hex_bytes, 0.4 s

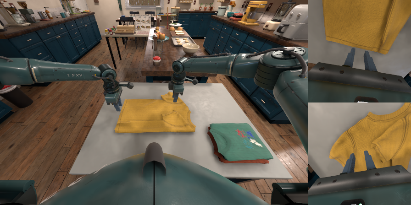R 124 429 450, 2 100 1, 1 1 -100, 29. L -195 429 381, 0 100 0, -1 0 -100, 28. Base. Head 0 46. Camera 1300, 0 72 69, 100 0 0

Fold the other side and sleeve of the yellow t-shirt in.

800800800800800800BDA800800800800800800BF09D4787921800800
